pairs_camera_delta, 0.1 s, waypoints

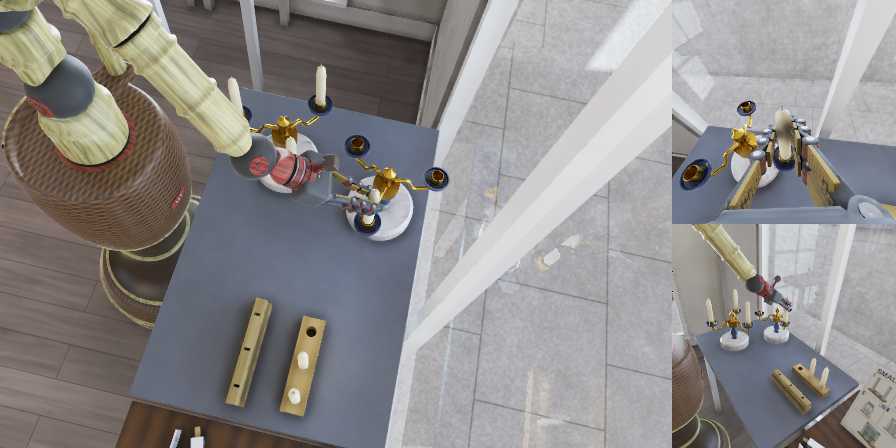R 71 -48 1071, 78 26 56, -4 93 -37, 21. Camera 1247, 5 -39 -92

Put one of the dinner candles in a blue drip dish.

position x=-1 y=+2 z=+6 grip=-9
